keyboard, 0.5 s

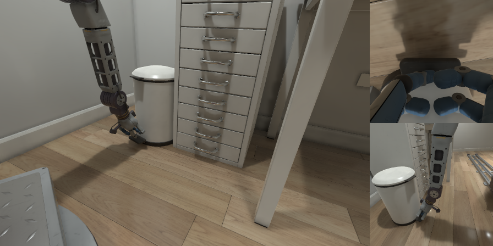R -230 468 807, 19 90 39, -83 -7 55, 0, tips 0 0 147, 18 11 108, -18 11 109, -18 -11 108. Base. Camera 532, 2 43 90, 100 -5 0

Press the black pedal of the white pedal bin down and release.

> f28 s1 thumb 1 -1 1
